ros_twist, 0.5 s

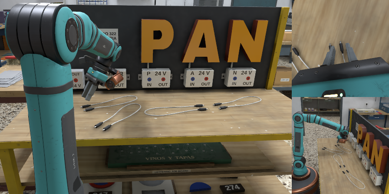R 543 -154 52, -10 52 -85, 98 19 0, 32. Camera -458 -14 440, 86 -36 -37, -38 -92 1

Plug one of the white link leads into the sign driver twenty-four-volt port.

twist: {linear: {x: 0.000, y: -0.001, z: -0.045}, angular: {x: 0.00, y: 0.00, z: 0.00}}
gripper: {position: 0.032}
